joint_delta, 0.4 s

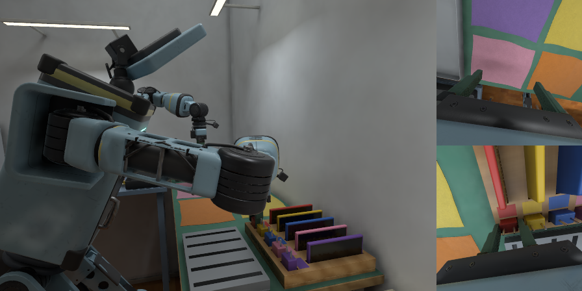R joints 103 31 -86 102 -102 89 -112, 484 -112 850, 0 1 -100, 5 -100 -1, 37. L joints 5 115 20 125 108 -74 42, 387 373 983, 0 0 -100, 0 -100 0, 110. Torso joints 405. Base. Camera 242 -774 1176, 20 97 -13, 98 -20 -3

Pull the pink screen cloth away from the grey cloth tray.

R519502500506519507504500 L496501499500498503500500 T502 B500500500
